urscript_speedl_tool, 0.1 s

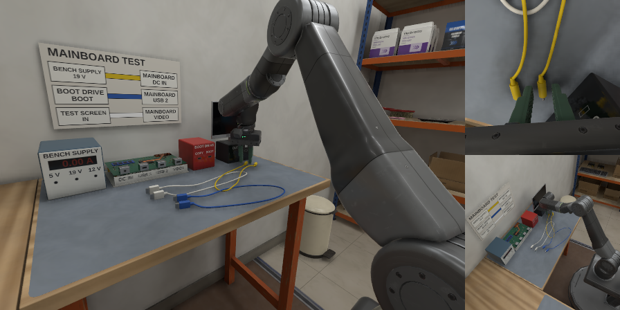R 61 241 828, 6 98 20, -96 0 29, 26. Base. Camera 263, 1 26 97, 100 -3 0

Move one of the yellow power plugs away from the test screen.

speedl(in_tool([0.005, 0.005, 0.025, 0.00, 0.00, 0.00]), a=5)
rq_move(196)
set_base([0.000, 0.000, 0.00])
